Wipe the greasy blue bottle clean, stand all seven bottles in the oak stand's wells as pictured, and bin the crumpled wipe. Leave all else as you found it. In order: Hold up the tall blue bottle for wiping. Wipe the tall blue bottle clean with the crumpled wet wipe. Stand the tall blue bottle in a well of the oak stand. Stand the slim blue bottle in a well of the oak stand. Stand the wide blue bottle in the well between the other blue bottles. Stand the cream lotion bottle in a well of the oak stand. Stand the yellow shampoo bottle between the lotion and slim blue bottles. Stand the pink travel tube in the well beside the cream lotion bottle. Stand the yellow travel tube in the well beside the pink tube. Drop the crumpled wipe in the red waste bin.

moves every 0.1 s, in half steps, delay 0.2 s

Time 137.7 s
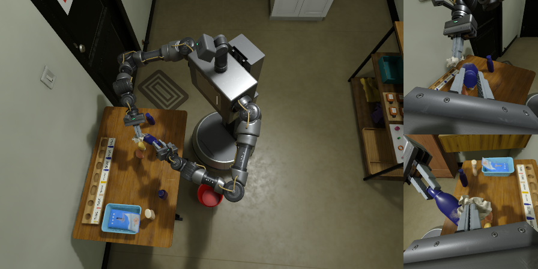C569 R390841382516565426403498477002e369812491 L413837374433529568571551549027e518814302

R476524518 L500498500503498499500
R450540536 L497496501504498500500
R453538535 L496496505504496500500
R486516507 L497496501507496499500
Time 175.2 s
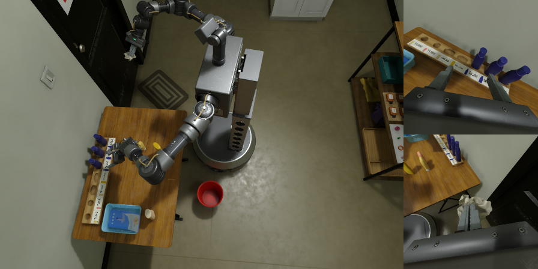C569 R363832518456571445411476540002e444798586 L339863354423561480475500597078e426792318

L583514421500502500500
L582514423500504500500
L580514422
L580514422e621512477
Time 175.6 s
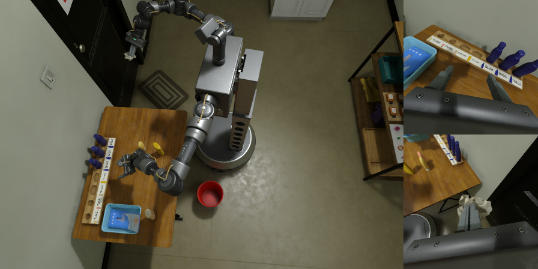C569 R363832518456571445411476540002e444798586 L355866338423561481476500597078e449794306

L581516421500502500500
L581516421500504500500
L582518419
L581518421500502500500e602502503
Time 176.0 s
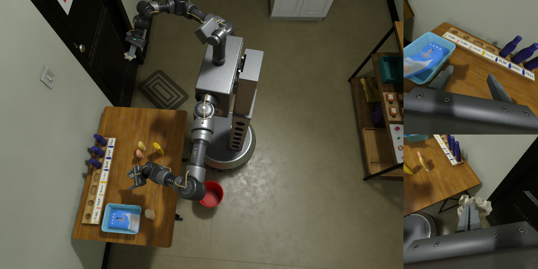C569 R363832518456571445411476540002e444798586 L371869323423561482478500597078e473796300

L578518422500502500500
L579518420500502500500
L579518420500504500500
L578518422e570498515
